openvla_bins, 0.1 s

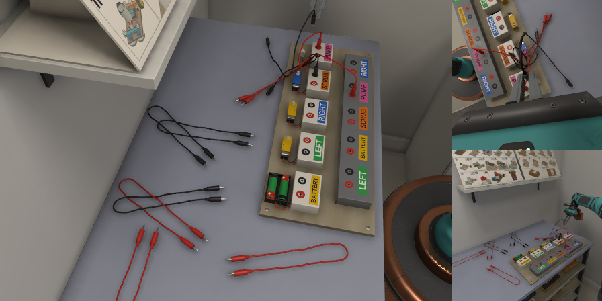R 247 -376 1179, -20 91 37, -92 -30 23, 10. Camera 852, 0 -63 -78

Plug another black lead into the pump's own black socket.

132 137 138 120 122 125 0
